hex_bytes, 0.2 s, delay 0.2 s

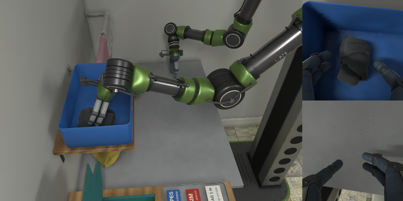R 109 903 1198, 2 98 -17, -13 17 98, 39, tips 0 -29 145, 12 28 146, -12 28 146. L -206 615 612, -46 89 -2, -4 0 100, 87, tips 0 53 145, 12 -52 147, -12 -51 147. Base. Camera 1001, -2 68 73, 100 3 0

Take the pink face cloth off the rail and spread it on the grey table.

800800800800800800AFE80080080080080080080080080083B83C6658038A58016968007F180080081E800800815800800800800
